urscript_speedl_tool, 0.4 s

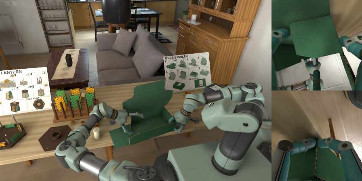R 251 784 753, -24 96 12, -69 -8 -72, 5, tips 0 -11 142, 7 6 142, -9 6 142. L 10 740 761, 79 57 24, -37 13 92, 112, tips 0 58 147, 65 -26 145, -54 -32 147. Base. Camera 1605, 1 56 83, 100 -1 0

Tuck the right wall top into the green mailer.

speedl(in_tool([-0.003, 0.002, 0.001, 0.00, 0.00, 0.00]), a=5) # right
rq_move(229) # right
set_thumb([0.000, 0.000, 0.000]) # right
set_index([0.000, 0.000, 0.000]) # right
set_middle([0.000, -0.002, -0.003]) # right
speedl(in_tool([0.023, -0.001, -0.142, -0.07, -0.04, -0.58]), a=5) # left
rq_move(219) # left
set_thumb([0.000, -0.086, -0.018]) # left
set_index([-0.169, 0.056, -0.017]) # left
set_middle([0.115, 0.067, -0.031]) # left
set_base([0.000, 0.000, 0.000])
